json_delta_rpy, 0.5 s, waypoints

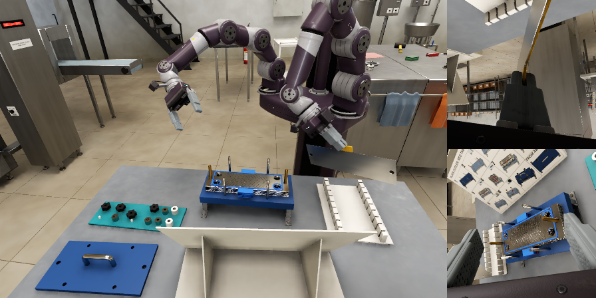R 595 -102 297, 21 81 -54, 46 -57 -68, 93. L 299 298 235, -16 78 -61, -98 -3 22, 3. Base. Camera 1003 587 651, -54 -66 -52, -76 65 -4

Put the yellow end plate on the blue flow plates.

{"right": {"position": {"x": -0.1, "y": 0.0, "z": 0.1}, "grip": 1.00}, "left": {"position": {"x": 49.7, "y": -45.3, "z": -2.8}, "rotation": {"roll": 8.0, "pitch": 18.5, "yaw": -36.7}, "grip": 0.00}, "base": {"forward": 0.0, "left": 0.1, "turn_left": 0.0}}
